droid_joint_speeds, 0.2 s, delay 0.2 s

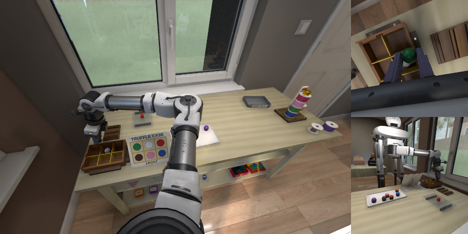R joints 30 95 -92 99 -82 71 -11, 740 235 855, 5 27 -96, 98 -19 0, 27. Torso joints 573. Base. Camera 250 -21 1371, 71 -19 -68, -26 -97 0

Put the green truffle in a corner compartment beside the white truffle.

[-0.04, -0.02, -0.03, 0.02, -0.01, 0.00, -0.05, 0.76, 0.000, 0.000, 0.000, 0.00]
